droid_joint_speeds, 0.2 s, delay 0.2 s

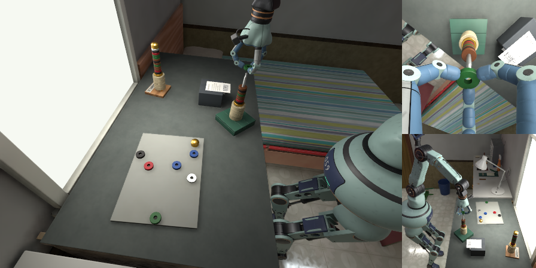R joints 22 12 104 4 56 46, 414 -166 254, 0 0 -100, 34 -94 0, 25, tips 0 -22 132, 18 10 132, -18 10 132. Torso joints 263. Base. Camera 445 460 573, 12 -66 -74, -97 -24 5

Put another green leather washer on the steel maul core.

[-0.01, 0.05, 0.01, 0.00, -0.06, 0.00, 0.92, 0.000, 0.000, 0.000, 0.000, 0.000, 0.000, 0.000, 0.000, 0.000, 0.000, 0.000, 0.000, 0.00]
